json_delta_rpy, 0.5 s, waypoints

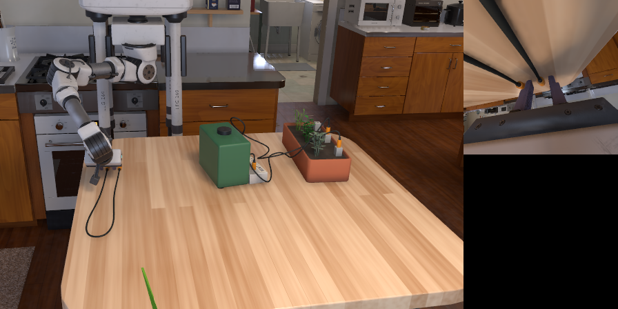R 634 -124 15, -75 6 -66, -8 -100 0, 31. Base. Camera 2193 -26 737, -90 19 -40, 19 98 4

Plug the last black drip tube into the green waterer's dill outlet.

{"arm": {"position": {"x": 0.4, "y": 2.0, "z": 2.0}, "rotation": {"roll": -0.2, "pitch": 0.1, "yaw": 0.0}, "grip": 0.00}, "base": {"forward": 0.1, "left": 0.5, "turn_left": 0.0}}
